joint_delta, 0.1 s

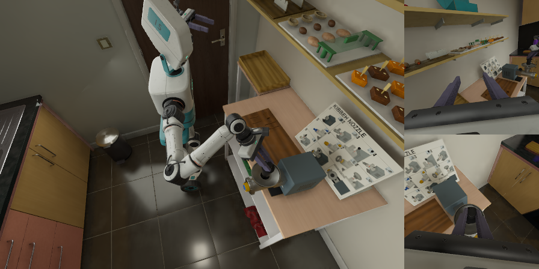R joints 115 88 -83 111 -107 96 51, 450 -531 320, 52 -31 -80, -55 -84 -3, 24. L joints 48 71 48 138 -67 94 32, 281 270 523, 87 -47 -17, -49 -87 -6, 69. Torso joints 397. Base. Camera 224 -867 1075, -5 57 -82, 99 -6 -10

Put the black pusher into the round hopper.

R492504497501501492502476 B500500500
